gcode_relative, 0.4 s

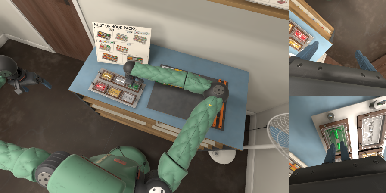R 681 8 47, 0 0 -100, -98 21 0, 16. L 445 470 291, 0 0 -100, -34 94 0, 110. Base. Camera 214 -148 1000, 37 5 -93, 17 -99 2

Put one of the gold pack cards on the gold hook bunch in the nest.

T1 G91 G1 X14.8 Y-66.3 Z45.1 A0.0 B-0.1 C0.8 S55.6
T2 G91 G1 X-0.2 Y-0.2 Z0.2
